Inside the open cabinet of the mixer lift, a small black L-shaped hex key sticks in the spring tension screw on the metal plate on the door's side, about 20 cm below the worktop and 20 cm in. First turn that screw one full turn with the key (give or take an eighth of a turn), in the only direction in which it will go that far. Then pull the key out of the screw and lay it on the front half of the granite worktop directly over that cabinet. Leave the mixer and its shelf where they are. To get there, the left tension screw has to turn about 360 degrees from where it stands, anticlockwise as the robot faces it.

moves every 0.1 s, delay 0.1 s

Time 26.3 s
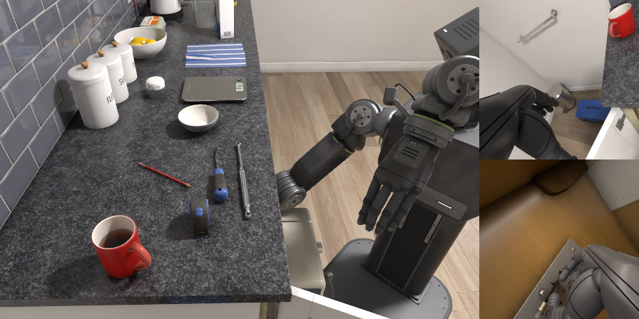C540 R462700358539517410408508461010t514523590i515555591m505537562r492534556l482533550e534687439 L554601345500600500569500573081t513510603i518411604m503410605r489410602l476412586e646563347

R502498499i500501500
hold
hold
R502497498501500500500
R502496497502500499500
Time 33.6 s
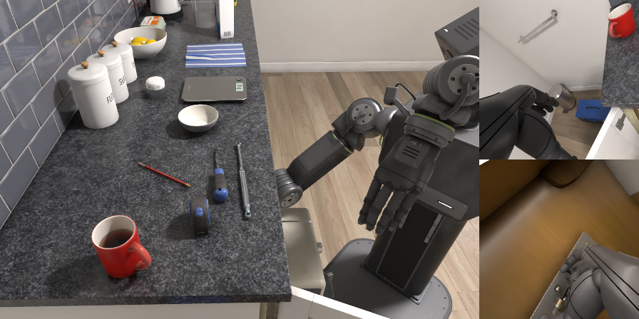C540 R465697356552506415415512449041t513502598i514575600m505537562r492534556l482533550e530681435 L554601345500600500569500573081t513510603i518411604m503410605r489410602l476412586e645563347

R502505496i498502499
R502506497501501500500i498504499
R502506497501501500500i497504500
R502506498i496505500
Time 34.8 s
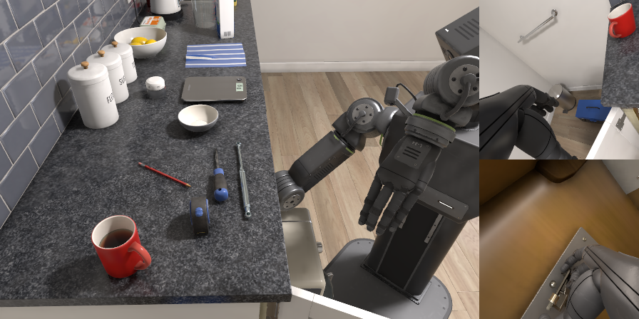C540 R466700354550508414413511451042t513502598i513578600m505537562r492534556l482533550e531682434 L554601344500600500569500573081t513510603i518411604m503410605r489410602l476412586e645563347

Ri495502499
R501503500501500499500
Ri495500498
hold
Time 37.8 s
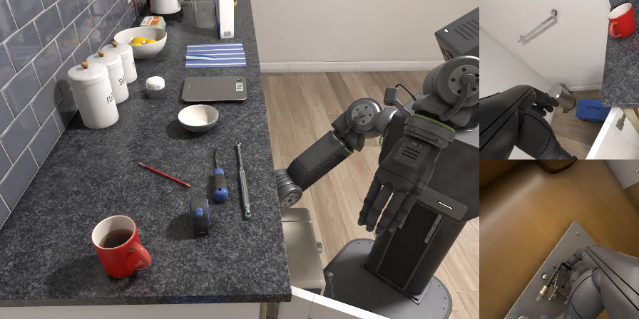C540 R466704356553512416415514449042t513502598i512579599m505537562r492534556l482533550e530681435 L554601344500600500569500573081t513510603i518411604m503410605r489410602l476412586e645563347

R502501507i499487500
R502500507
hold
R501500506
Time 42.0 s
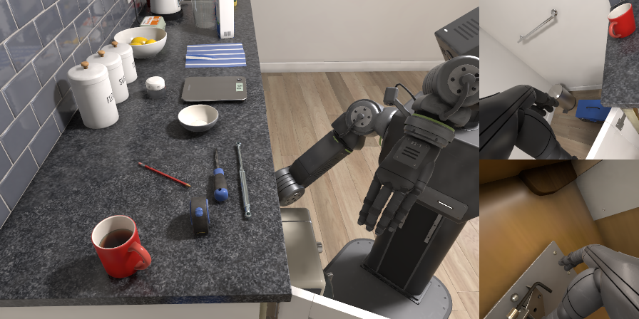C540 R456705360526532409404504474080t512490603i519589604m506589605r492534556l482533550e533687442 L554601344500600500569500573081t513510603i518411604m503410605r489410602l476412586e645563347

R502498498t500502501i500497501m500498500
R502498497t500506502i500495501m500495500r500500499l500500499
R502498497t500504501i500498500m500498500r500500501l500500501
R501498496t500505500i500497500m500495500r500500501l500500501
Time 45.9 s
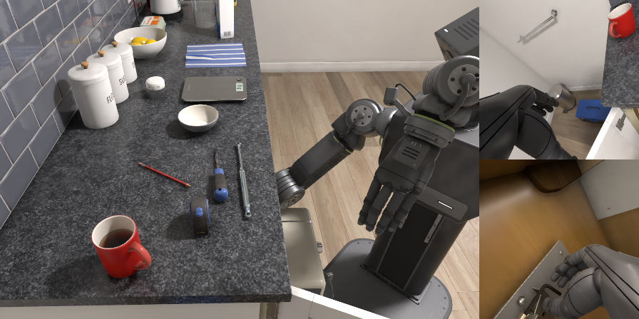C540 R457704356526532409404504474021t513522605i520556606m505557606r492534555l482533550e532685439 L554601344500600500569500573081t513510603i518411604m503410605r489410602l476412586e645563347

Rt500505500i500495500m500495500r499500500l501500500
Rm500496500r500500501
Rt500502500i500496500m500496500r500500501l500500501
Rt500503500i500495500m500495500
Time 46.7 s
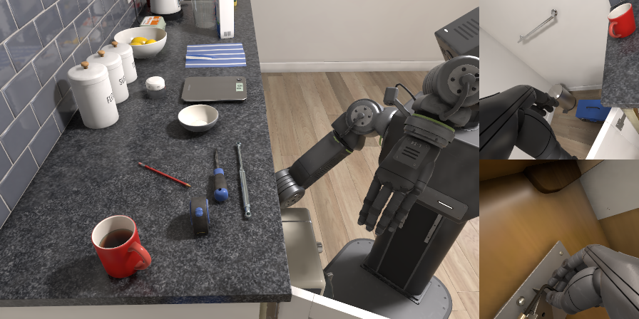C540 R457704356526532409404504474003t513531604i520546605m505547605r492534556l482533550e532686439 L554601344500600500569500573081t513510603i518411604m503410605r489410602l476412586e645563347

Rt500502500i500499499m500499499
Rt500504498i499497498m500496498r500500499l500500499
Rt501507497i498495497m500494497r500500497l501500498
Ri499496498
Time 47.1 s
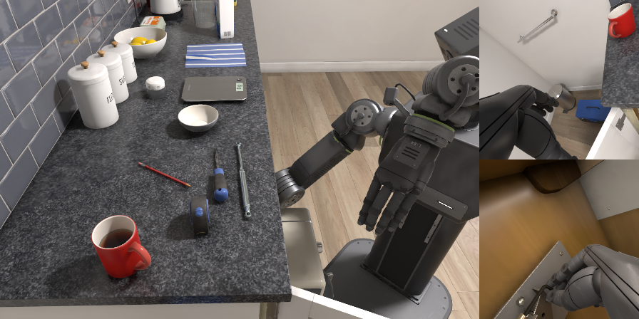C540 R456704356526532409404504474001t513532605i520545606m505547606r492534555l482533550e532685439 L554601344500600500569500573081t513510603i518411604m503410605r489410602l476412586e645563347

Ri499497498m499496498l501500498
Ri499497498r500500498l500500498
Ri499497498r500500498l500500498
Ri499497498r500500498l500500498
hold
Ri499497498r500501498l500501498
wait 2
R501499500
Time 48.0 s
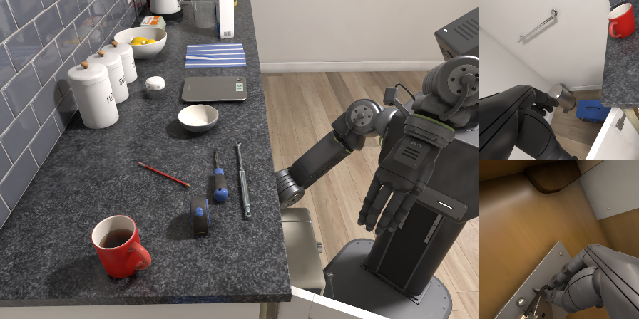C540 R456704356526532409404504474000t513532604i519544606m505546605r492534549l482534545e532685439 L554601344500600500569500573081t513510603i518411604m503410605r489410602l476412586e645563347

R500499500i500497498r500501499l500501499
R499499500
R499499501
R499499501i500499499m500498500
hold
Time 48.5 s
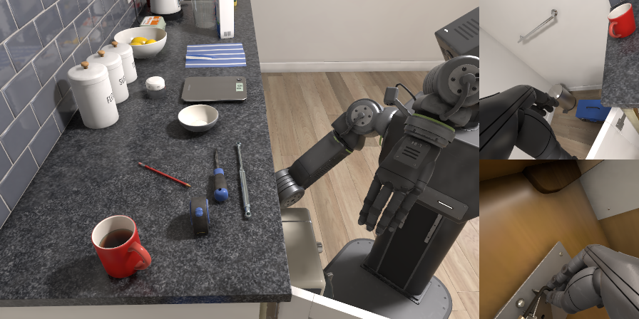C540 R456704356526532409404504474000t513531604i520542606m505545605r492535548l482535544e532685439 L554601344500600500569500573081t513510603i518411604m503410605r489410602l476412586e645563347

hold
hold
hold
R500498500
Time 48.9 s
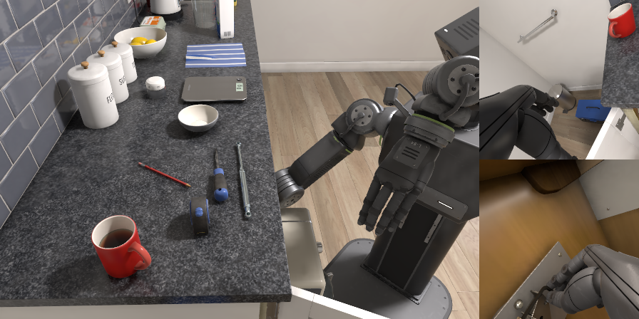C540 R455704356526532409404504474000t513531604i520542606m505545606r492535548l482535544e532685439 L554601344500600500569500573081t513510603i518411604m503410605r489410602l476412586e645563347

R499499500
R498499500
R498499500
R498498500
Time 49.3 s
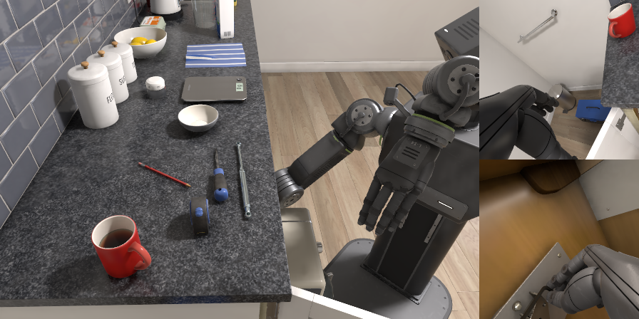C540 R455704356526532409404504474000t513531604i520542606m505545606r492535548l482535544e531684438 L554601344500600500569500573081t513510603i518411604m503410605r489410602l476412586e645563347

R498498500
R497499500
R497499500
R497498500
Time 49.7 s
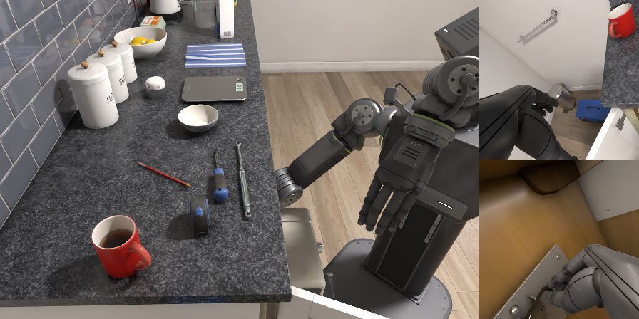C540 R453704356526532409404504474000t512531604i520542606m505545606r492535548l482535544e530683437 L554601344500600500569500573081t513510603i518411604m503410605r489410602l476412586e645563347

R497498500
hold
hold
hold
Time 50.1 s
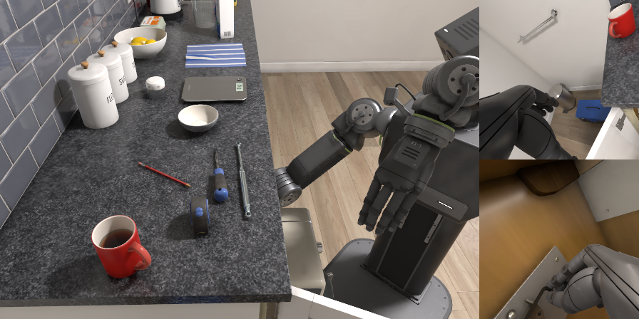C540 R452704356526532409404504474000t512531604i520542606m505545606r492535548l482535544e529681436 L554601344500600500569500573081t513510603i518411604m503410605r489410602l476412586e645563347

hold
R502499505
R504500510500499501500
R507502514501498500500
R513504516503498499500
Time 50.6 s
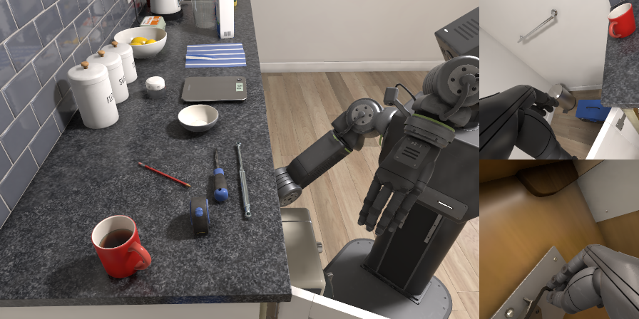C540 R453704358527532409404504473000t512531604i520542606m505545606r492535548l482535544e530682437 L554601344500600500569500573081t513510603i518411604m503410605r489410602l476412586e645563347

R524508516508497499500
R537513515513496498500
R546515512516496499500
R552516509516495499500
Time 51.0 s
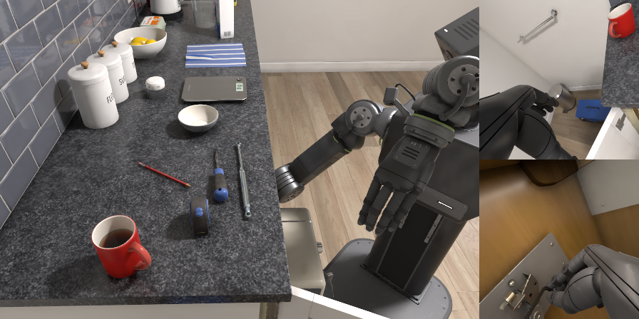C540 R461708364530541414405508471000t512531604i520542606m505545606r492535548l482535544e533687446 L554601344500600500569500573081t513510603i518411604m503410605r489410602l476412586e645563347

R554514508515495501500
R555511508513495502500
R555506509510494504500
R556502510507494506500
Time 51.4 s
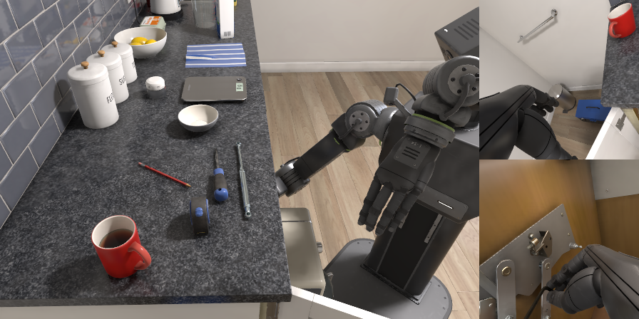C540 R478713367533556424406512468000t512531604i520543606m505545606r492535548l482535544e540693458 L554601344500600500569500573081t513510603i518411604m503410605r489410602l476412586e645563347

R556496510505494507500
R556491510502495508500
R554485509499496508500
R553479507497497507500
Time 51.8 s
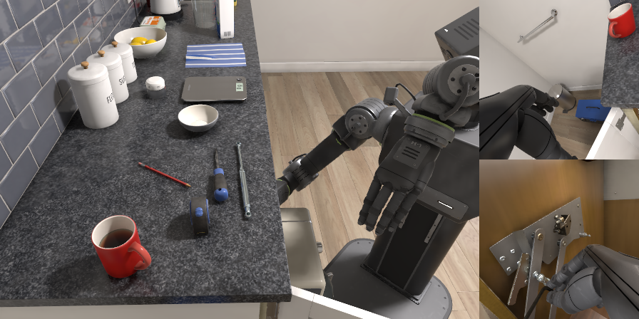C540 R497712371532563429407506464000t512531604i520543606m505545606r492535548l482535544e549697468 L554601344500600500569500573081t513510603i518411604m503410605r489410602l476412586e645563347

R550473504495498506500
R548470501494500505500
R546467498493501503500
R546467496491501502500
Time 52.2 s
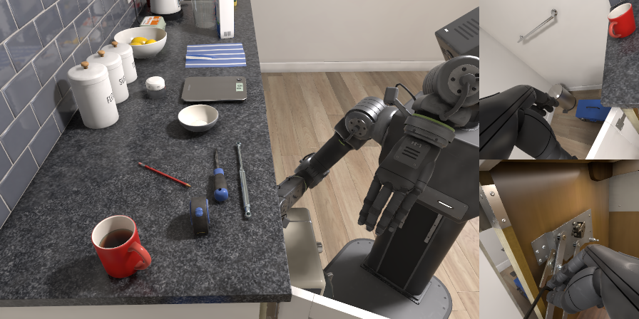C540 R513704372528561426407497463000t512531604i520543606m505545606r492535548l482535544e559700475 L554601344500600500569500573081t513510603i518411604m503410605r489410602l476412586e645563347

R546468495490500501500
R547471494488498501500t502508498i499499499m500497498
R549476493487496501500
R549481493486494501500
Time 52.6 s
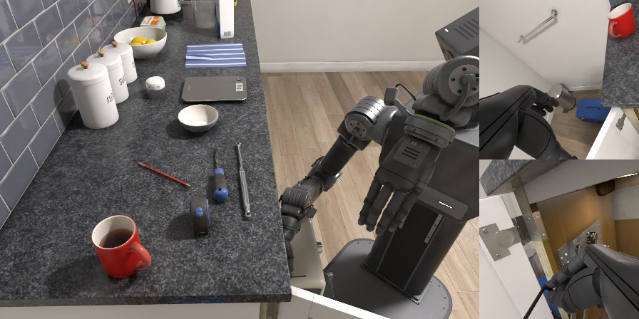C540 R529693370527553419407492463000t513531604i520543606m505545606r492535548l482535544e571703475 L554601344500600500569500573081t513510603i518411604m503410605r489410602l476412586e645563347

R545487493487493501500
R538492495489493501500
R525496497493495500500
hold
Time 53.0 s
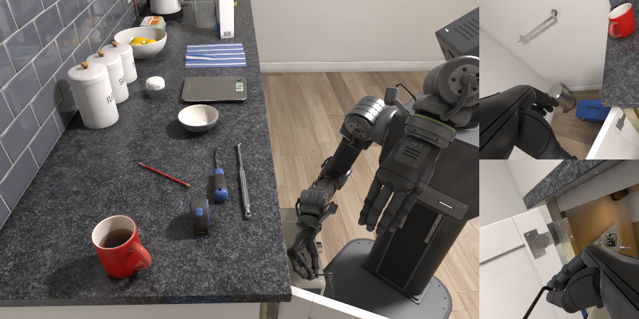C540 R543689368532541415410485458000t513531605i519543606m505545605r492535548l482535544e581704477 L554601344500600500569500573081t513510603i518411604m503410605r489410602l476412586e645563347

hold
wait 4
R500500500
hold
hold
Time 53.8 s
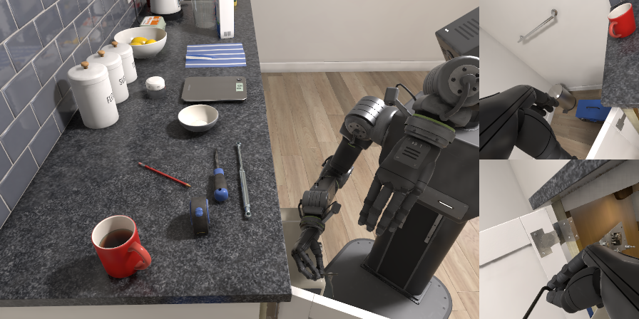C540 R545689368534540415411485457000t513531605i519543606m505545605r492535548l482535544e582703478 L554601344500600500569500573081t513510603i518411604m503410605r489410602l476412586e645563347

R501500500
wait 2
R501498500 L501498500
R501494500e499495500 L501494500e500494500
R501488500e499488500 L501488501e500488500
R501480500e500480500 L501481501e500480500
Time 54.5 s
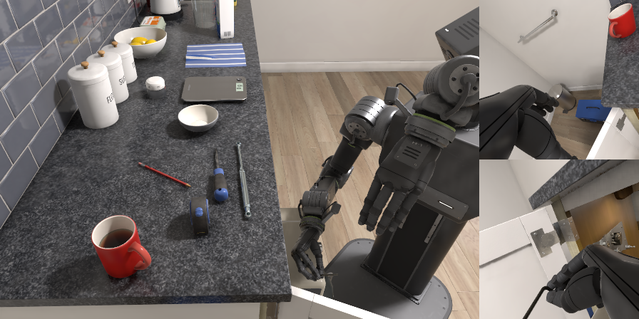C540 R545688368534540415411485457000t513531605i519543606m505545605r492535548l482535544e582703478 L554600344500600500569500573081t513510603i518411604m503410605r489410602l476412586e645563347

R501474501e500476499 L502474501e500475500
R500468501e499474498 L501468500e500473500
R500467500e499474498 L501467500e500473500
R501470500e499473499 L501470500e499473500
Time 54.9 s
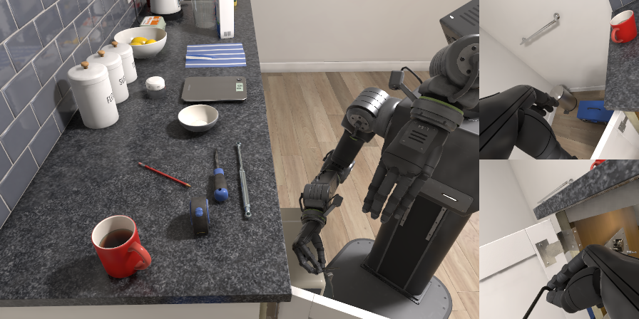C540 R545680368534540415411484457000t513531605i519543606m505545605r492535548l482535544e582696478 L554593344500600500569500573081t513510603i518411604m503410605r489410602l476412586e645555347

R501472500e500473500 L501472501e500473500
R501473500e500473500 L502473501e500473500
R501472501e500473500 L502472501e500473500
R501472501e500473500 L501472500e500473500
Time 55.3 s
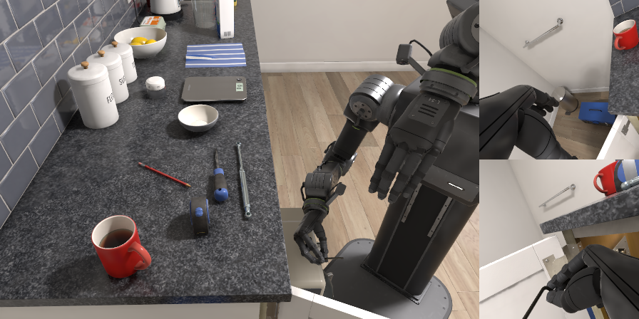C540 R545670368534540415411485457000t513531605i519543606m505545605r492535548l482535544e581686477 L554583344500600500569500573081t513510603i518411604m503410605r489410602l476412586e645546347

R501472501e500473500 L501472500e500473500
R501473500e500473500 L501473500e500473500
R501473500e500473500 L501473501e500473499
R501473500e500473500 L501473501e500473499
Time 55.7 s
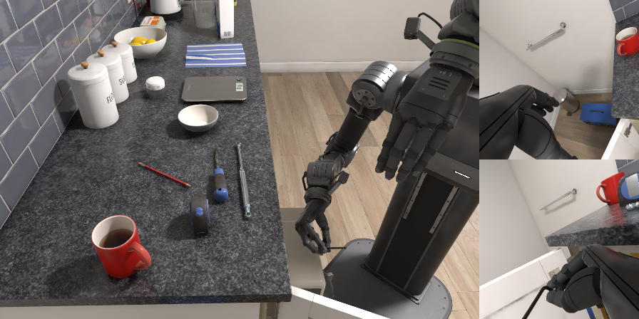C540 R545661368534540415411485457000t513531605i519543606m505545605r492535548l482535544e581677477 L554573344500600500569500573081t513510603i518411604m503410605r489410602l476412586e645537347

R501473500e500473500 L501473500e500473499
R501473500e500473500 L502473500e500473500
R501472500e499473500 L502472500e500473500
R501473501e500473500 L502473501e500473500
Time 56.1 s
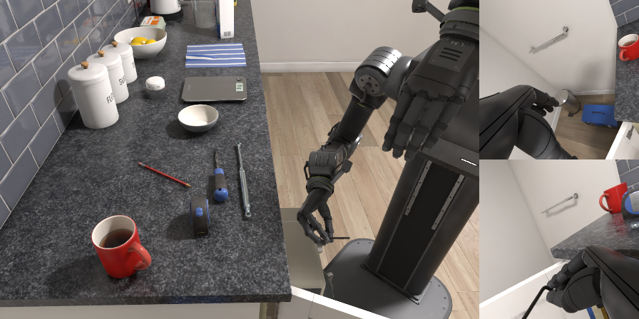C540 R545652368534540415411485457000t513531605i519543606m505545605r492535548l482535544e582668477 L554564344500600500569500573081t513510603i518411604m503410605r489410602l476412586e645528347

R501478501e500473502 L501478501e500474499
R501485501e501478502 L501485501e500480499
hold
hold
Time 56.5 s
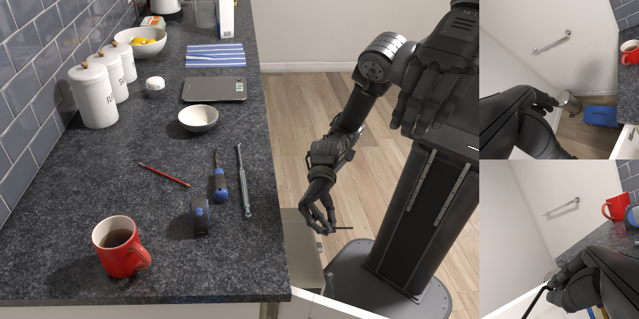C540 R545645368534540415411485457000t513531605i519543606m505545605r492535548l482535544e582659478 L554557344500600500569500573081t513510603i518411604m503410605r489410602l476412586e645519347

hold
R498493501501497504500t501508497i500498498m500498499
R494487502502493508500
R488482503505490512500
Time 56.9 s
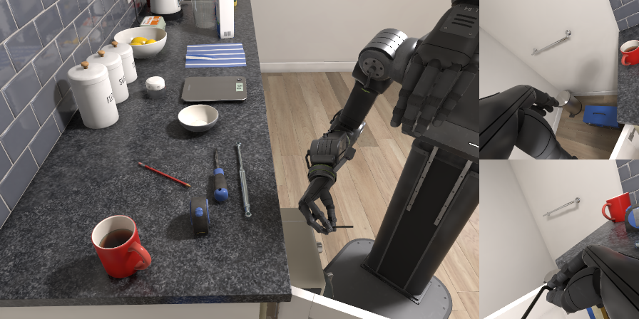C540 R545644368534540415411484457000t513532604i519543606m505545605r492535548l482535544e581658478 L554556344500600500569500573081t513510603i518411604m503410605r489410602l476412586e645518347

R483480502508488514500
R479480500511488516500i500500499
R477481497512489517500
R476483495513490517500
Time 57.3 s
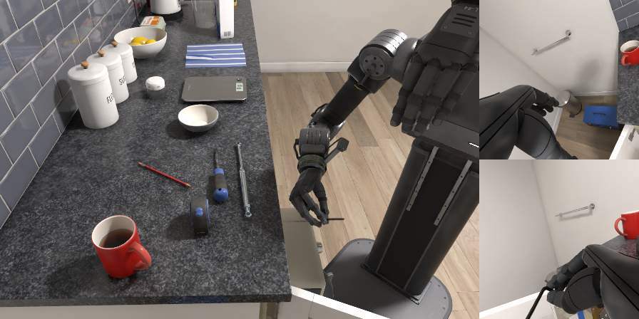C540 R540638368537552423421475444000t512531604i520542606m506546605r492535548l482535544e563654480 L554556345500600500569500573081t513510603i518411604m503410605r489410602l476412586e645518347

R475484494514491517500
R474486492515492517500
R473488491515493517500 L502499500
R472490490515493517500
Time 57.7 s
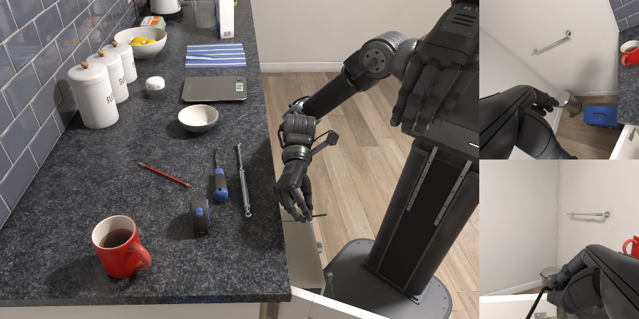C540 R531634367533570437433470432000t512531604i520543606m506546605r492535548l482535544e543645476 L554556345500600500569500573081t513510603i518411604m503410605r489410602l476412586e645518347

R472492490515493517500
R472494489516494517500
R472496488516495518500
R473499487516495518500
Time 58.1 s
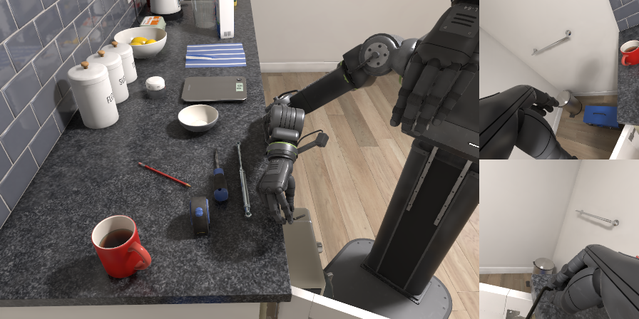C540 R521632364522586454445471421000t512532604i520543606m506546605r492535548l482535544e530637469 L554556344500600500569500573081t513510603i518411604m503410605r489410602l476412586e645518347

R474502487516495517500e479479474
R475508487515496517500e481478478
R476513488515496516500e485482480
R482519491512497514500e492490485
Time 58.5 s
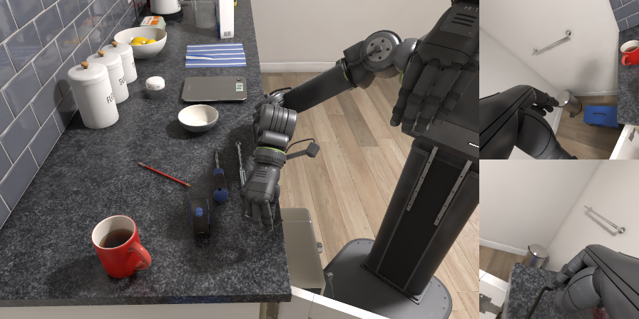C540 R511633359506596471455477413000t512532604i520543606m506546605r492535548l482535544e522630460 L554556344500600500569500573081t513510603i518411604m503410605r489410602l476412586e645518347

R489523493509498510500
R495522496505499506500
R499519498
R501516500
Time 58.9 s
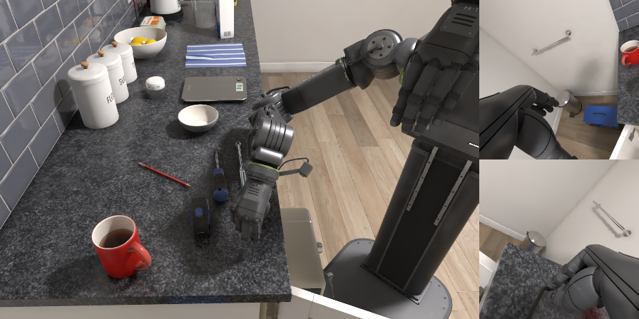C540 R505641357494598483461482410000t512532604i520543606m506546605r492535548l482535544e521627456 L554556344500600500569500573081t513510603i518411604m503410605r489410602l476412586e645518347

R501513500
R501510500
R501507500
Rt503508498i500499499m499496499
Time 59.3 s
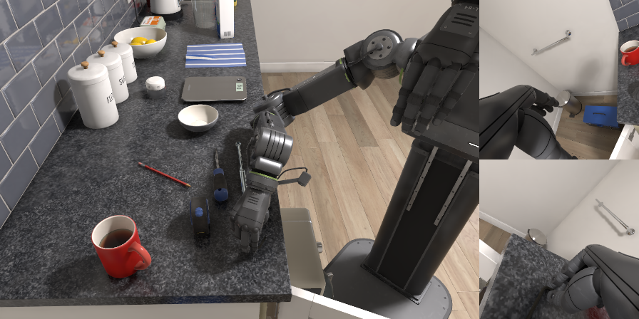C540 R505646357493598484461482410000t512532604i520543606m506546606r492535548l482535544e522629457 L554556344500600500569500573081t513510603i518411604m503410605r489410602l476412586e645518347

hold
hold
hold
hold
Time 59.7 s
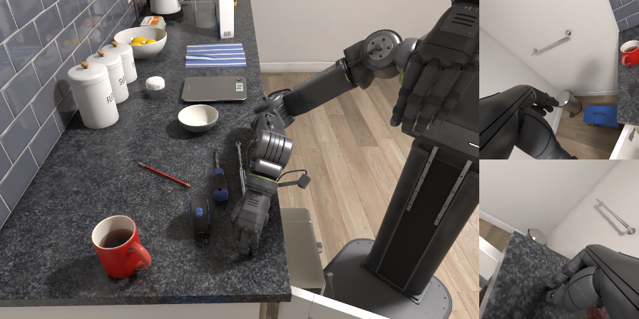C540 R505647357493598484461482410000t513532604i520543606m505545606r492535548l482535544e522630457 L554556344500600500569500573081t513510603i518411604m503410605r489410602l476412586e645518347

hold
R502500500
R502501500t501506498m500498498
Rt500502499i500499500m500499499
R501500500t500499500i500501500m500501500
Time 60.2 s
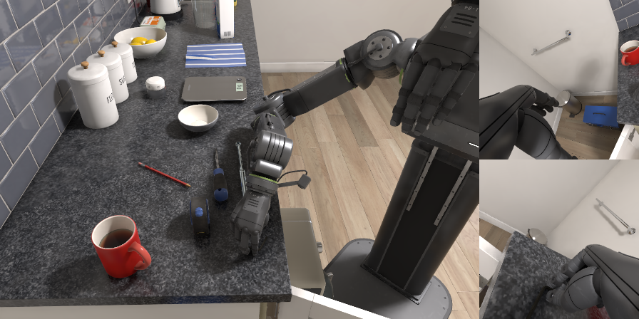C540 R505647357493598484461482410000t513532604i520543606m505545606r492535548l482535544e522630457 L554556344500600500569500573081t513510603i518411604m503410605r489410602l476412586e645518347

Rt500498500i500502500m500501500
Rt500497500i500502500m500502500
Rt500497500i500505501m500502500
Rt500493500i500508500m500506500r500500501l500500501
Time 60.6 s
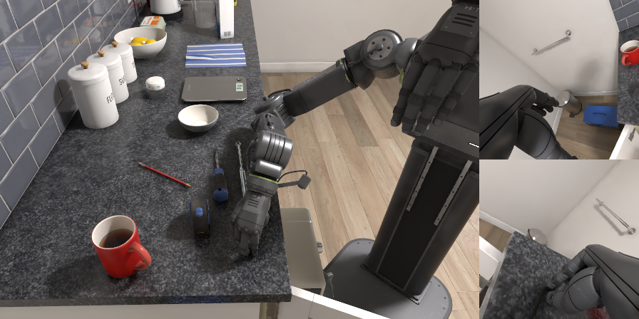C540 R505647357493598484461482410002t513530604i520543606m505548606r492535548l482535544e522630457 L554556344500600500569500573081t513510603i518411604m503410605r489410602l476412586e645518347

Rt500486500i501518499m500510499r500500503l500498502
Rt500484500i500515498l501498503
Rt500484501i500509499r500500503l501498503
Rt500487501i500501500r499500503
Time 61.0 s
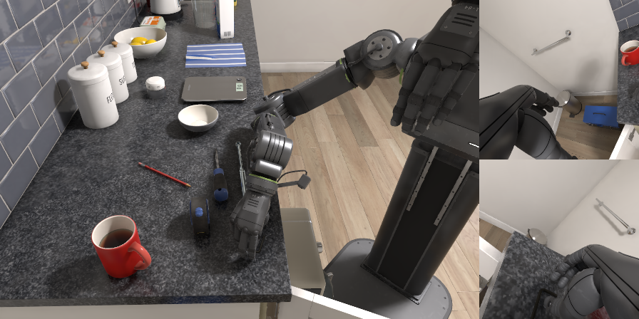C540 R505647357493598484461482410023t513521603i520559605m505557605r492535551l482533546e522630457 L554556344500600500569500573081t513510603i518411604m503410605r489410602l476412586e645518347

Rr500500502
Rt500491501r500500502l500500501
R501499501l500500501
R502496501l500500501
R502488501r500499501l500500501
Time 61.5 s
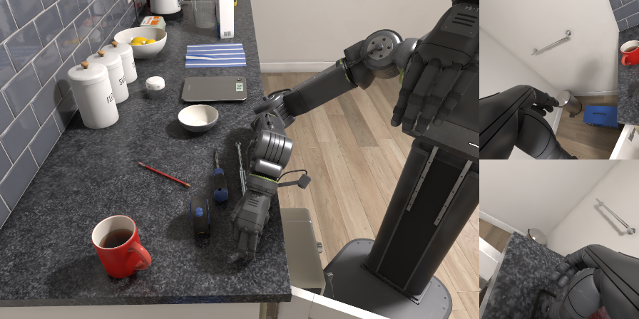C540 R505647357493598484461482410028t513517604i520558605m505558605r492535554l482532548e522630457 L554556344500600500569500573081t513510603i518411604m503410605r489410602l476412586e645518347

R504478500
R508465500t500505500l500500501e488482495
R514457500t500509500r500499501e482471496
R521456501t500510500l500501501e480465497
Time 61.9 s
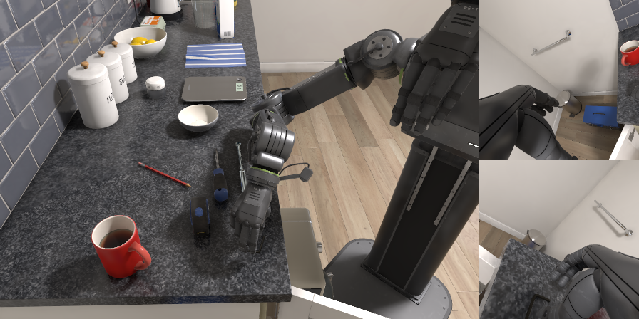C540 R506641357493598484461482410034t513511604i520558605m505558605r492534555l482532549e520627456 L554556344500600500569500573081t513510603i518411604m503410605r489410602l476412586e645518347

R526461501e482465497
R528470501e486470497
R526479501e490477497
R518488501e494486498
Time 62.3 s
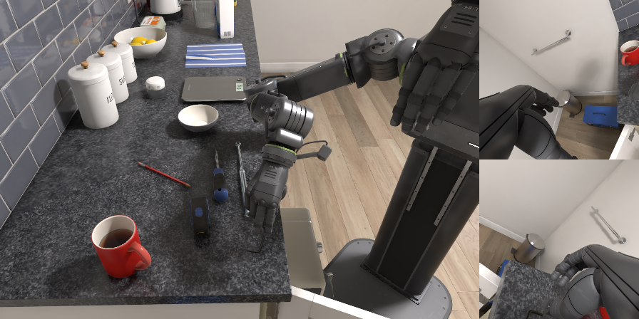C540 R513628357493598484461482410024t513521604i520558605m505558605r492534556l482533550e514616455 L554556344500600500569500573081t513510603i518411604m503410605r489410602l476412586e645518347

hold
hold
hold
hold
